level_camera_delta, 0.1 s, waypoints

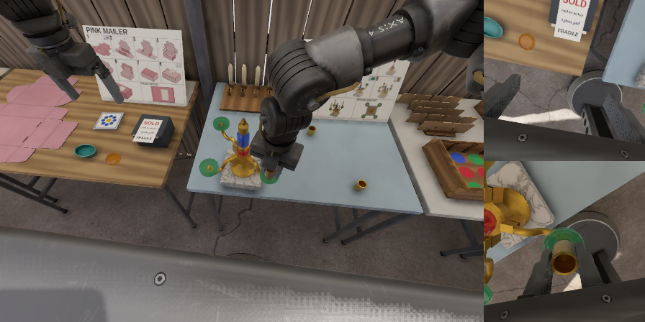R 78 459 266, 0 100 0, 91 0 -42, 29. L -366 321 402, 0 100 0, 99 0 -12, 110. Base. Camera 635, 0 84 54, 100 0 0

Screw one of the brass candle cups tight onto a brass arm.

R500501500500592500471 L501500501 B500500500
